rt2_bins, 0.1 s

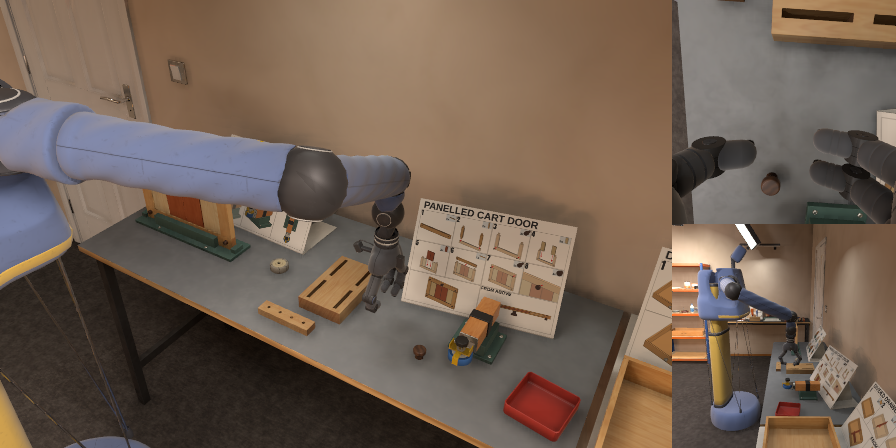R 688 -630 126, -2 1 -100, 99 15 -2, 46, tips 0 -35 159, 15 34 160, -15 34 160. Base. Camera -238 -1304 1101, 62 56 -54, 66 -75 -2

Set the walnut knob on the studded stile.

0 127 108 120 128 128 128 177 128 128 128 128 128 128 128 128 128 128 128 128
